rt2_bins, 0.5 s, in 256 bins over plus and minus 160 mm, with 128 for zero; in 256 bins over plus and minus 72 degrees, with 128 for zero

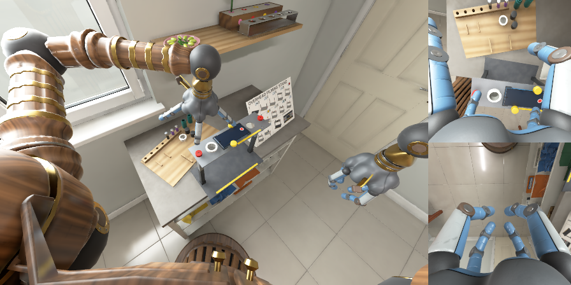R 426 -409 249, 0 0 -100, 100 2 0, 38, tips 0 -29 179, 28 0 179, 0 29 178, -28 0 179. L 543 174 351, 19 20 -96, 95 20 22, 156, tips 0 90 179, 143 0 160, 0 -85 179, -146 0 158. Base. Camera 109 15 810, 60 13 -79, 21 -98 0

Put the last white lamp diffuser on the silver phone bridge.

0 128 128 128 128 128 128 205 128 128 128 128 128 128 128 128 128 128 128 128 170 174 112 137 102 150 96 128 119 128 128 128 128 128 141 128 128 128 128 128 128 128
